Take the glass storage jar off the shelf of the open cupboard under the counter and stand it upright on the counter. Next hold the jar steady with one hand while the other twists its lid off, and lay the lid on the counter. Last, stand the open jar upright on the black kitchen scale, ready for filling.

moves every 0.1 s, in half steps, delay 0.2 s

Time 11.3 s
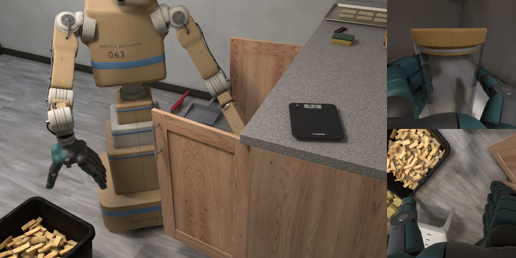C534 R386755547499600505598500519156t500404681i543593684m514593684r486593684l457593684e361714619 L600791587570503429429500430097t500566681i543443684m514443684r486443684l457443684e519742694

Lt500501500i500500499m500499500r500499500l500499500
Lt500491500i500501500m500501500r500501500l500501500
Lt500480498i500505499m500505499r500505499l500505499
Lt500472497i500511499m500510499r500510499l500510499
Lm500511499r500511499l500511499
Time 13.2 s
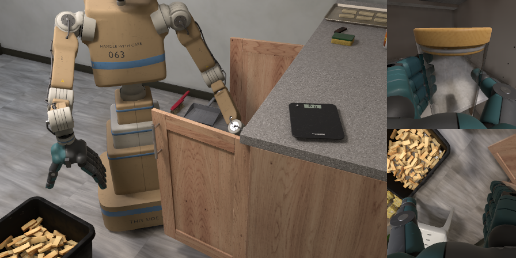C534 R386755547499600506598500519156t500404681i543593684m514593684r486593684l457593684e361713619 L580784609564503423423500436082t500558680i543451683m514451683r486451683l457451683e513748732

L433532597500480498500
L440530587500478498500
L449524572498480500500
L466516550498486500500
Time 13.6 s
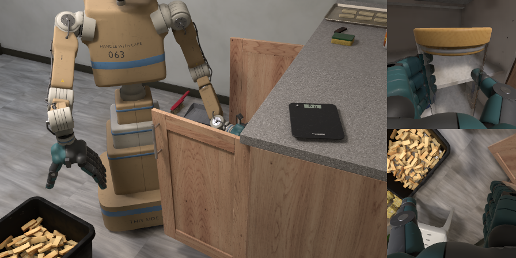C534 R386755547499600506598500519156t500404681i543593684m514593684r486593684l457593684e361713619 L567789628570503429429500430082t500558680i543451683m514451683r486451683l457451683e496750748

L479508530500492500500
L490500514500496500500
hold
L498496500
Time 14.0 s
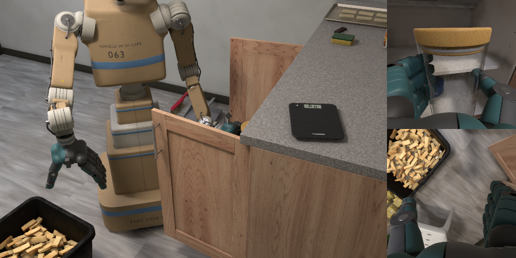C534 R386755547499600505598500519156t500404681i543593684m514593684r486593684l457593684e362713619 L558794642579503439439500421082t500558680i543451683m514451683r486451683l457451683e484751752

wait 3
R498496502 L498494502
R498488502e503486495 L498488500e501496496
R498480502e504474497 L498478500e501486496
R498472500e506464497 L500470500e501478496
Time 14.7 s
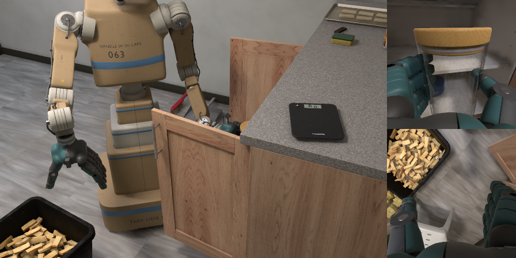C534 R386755547499600505598500519156t500404681i543593684m514593684r486593684l457593684e362713619 L557794643579503439439500421082t500558680i543451683m514451683r486451683l457451683e483751752

R498466502e506458499 L498466502500500502500e501472496
R498460502e506450499 L498460502e501466496
R498452502e506444499 L498450500e501462496
R498446502e506442497 L498444500e500460498
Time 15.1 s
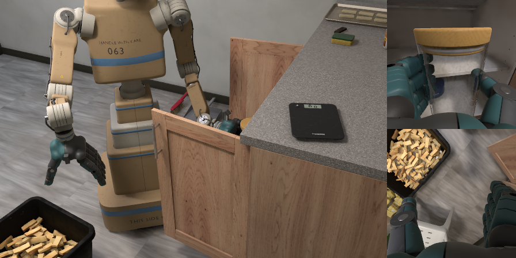C534 R386750547499600505598500519156t500404681i543593684m514593684r486593684l457593684e362707619 L557789643579503439439500421082t500558680i543451683m514451683r486451683l457451683e483746752

R498446502e506444497 L498444502e500460498
R498452502e504446497 L498448502e502462498
R498456502e506448499 L500454500e501464494
R498458502e504448499 L500456500e501464494
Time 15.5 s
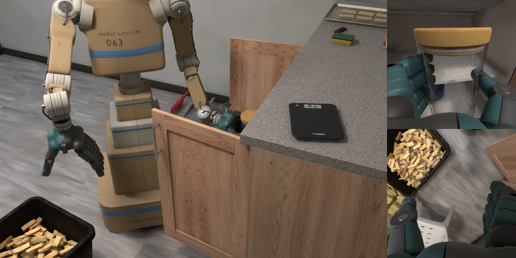C534 R386739547499600505598500519156t500404681i543593684m514593684r486593684l457593684e362696619 L557778643579503439439500420082t500558680i543451683m514451683r486451683l457451683e483737753

R498458502e504450499 L498458502e501462492
R496458503e504448499 L498456502e501462494
R496456503e504448497 L498454502e501462494
R496458503e504448497 L498454500e501462494
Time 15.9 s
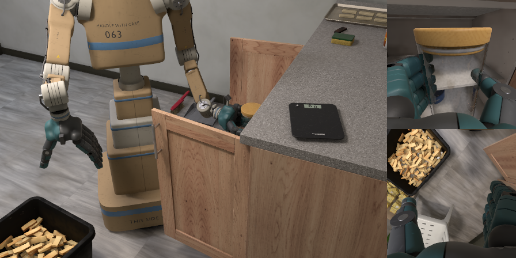C534 R386731547499600505598500519156t500404681i543593684m514593684r486593684l457593684e363686619 L557771643579503439439500421082t500558680i543451683m514451683r486451683l457451683e483728753

R498456502e506448497 L498454502e501462494
R498456502e506448497 L498454502e501462494
R498456502e506448497 L498456502e501462494
R496460503e504450499 L498458500e501462492
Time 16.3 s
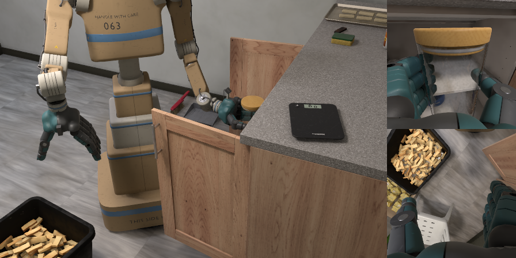C534 R386721547499600506598500519156t500404681i543593684m514593684r486593684l457593684e363676620 L557761643579503439439500420082t500558680i543451683m514451683r486451683l457451683e483720753

R496458503e504448497 L498454500e501462494
R498456502e506448497 L498452500e501462494
R498456502e506450497 L498456502e501462494
R497456505e504450497 L498456502e501462494
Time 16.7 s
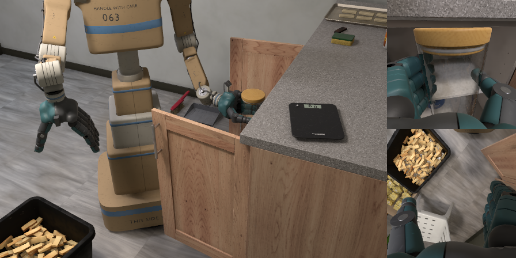C534 R386713547499600506598500519156t500404681i543593684m514593684r486593684l457593684e363667620 L557752643579503439439500421082t500558680i543451683m514451683r486451683l457451683e483711753

R497458505e504450497 L496456503e501462494
R498456502e506448497 L496454503e501462494
R498456502e505448495 L498454502e501462496
R496458503e505450495 L498456502e503462493
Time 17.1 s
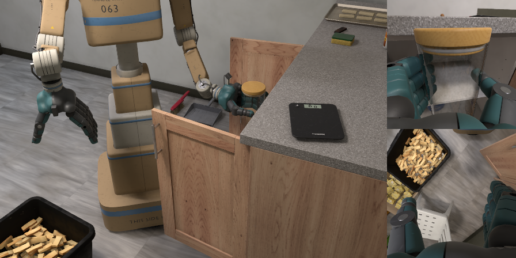C534 R386704547499600505598500519156t500404681i543593684m514593684r486593684l457593684e363657620 L557743643579503439439500421082t500558680i543451683m514451683r486451683l457451683e482702753

R496460503e504450497 L498458502e503462491
R497456505e505448495 L498454502e501460494
R499454504e505446495 L498450500e501460494
R498456502e505448495 L498452502e501460494
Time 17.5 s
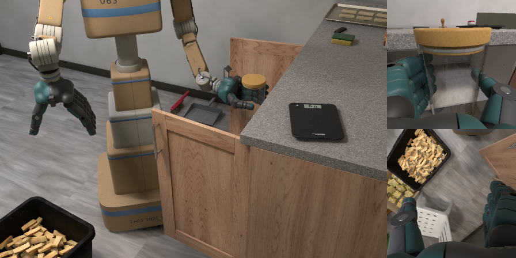C534 R386695547499600505598500519156t500404681i543593684m514593684r486593684l457593684e363648621 L557734643579503439439500421082t500558680i543451683m514451683r486451683l457451683e482693753

R496456503e505448495 L498454502e501462494
R496456503e503448495 L498456502e501462494
R496456503e503448495 L498454500e501462492
R497458505e505450495 L496456501e503462491
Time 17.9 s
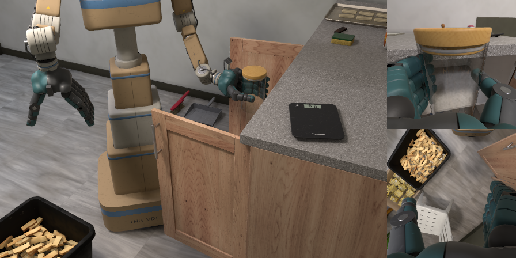C534 R386686547499600506598500519156t500404681i543593684m514593684r486593684l457593684e363639621 L557725643579503439439500420082t500558680i543451683m514451683r486451683l457451683e482684754

R497464505e506452497 L496462501e502462489
R498472502e506456497 L498472502e502466487
R498480502e505466495 L498478502e502480489
Re505480495 L498486502e503492491
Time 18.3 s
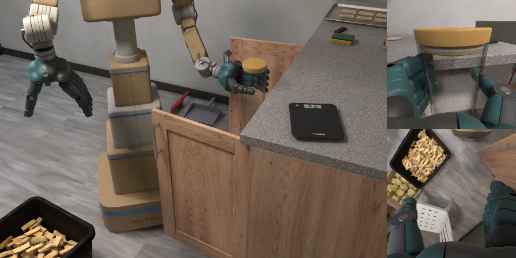C534 R386677547499600505598500519156t500404681i543593684m514593684r486593684l457593684e363630621 L557717643579503439439500421082t500558680i543451683m514451683r486451683l457451683e482675753

R497494505
hold
hold
hold
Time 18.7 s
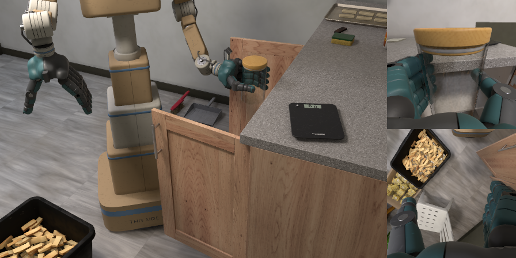C534 R386675547499600505598500519156t500404681i543593684m514593684r486593684l457593684e363627621 L557715643579503439439500421082t500558680i543451683m514451683r486451683l457451683e482672753

L501482506500504498500
L506468513500508498500
L516446524500514500500
L523424530500522500500
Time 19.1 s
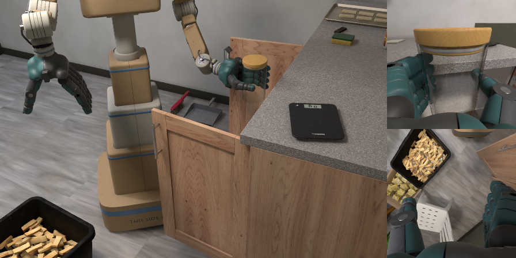C534 R386675547499600506598500519156t500404681i543593684m514593684r486593684l457593684e363627621 L558713643578502438438500422082t500558680i543451683m514451683r486451683l457451683e483671754

L536402534500530498500
L552392530500532500500
L577408511500524500500
L602436493500514498500
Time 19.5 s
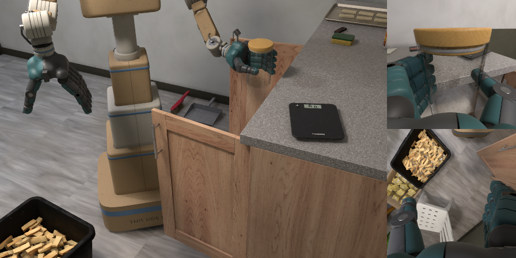C534 R386675547499600506598500519156t500404681i543593684m514593684r486593684l457593684e363627621 L565696650566502425425500434082t500558680i543451683m514451683r486451683l457451683e495663770

L619460482
L624476477500498498500
L624488479500492498500
L617496484500488498500
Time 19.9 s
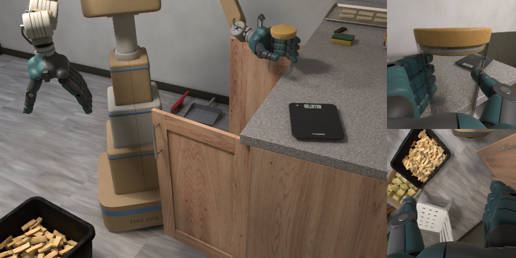C534 R387675547499600505598500519156t500404681i543593684m514593684r486593684l457593684e363627621 L585685648558503418418500442082t500558680i543451683m514451683r486451683l457451683e524645774

L592514492500486498500
L561532500500486500500
L529536505
L509528505500494500500
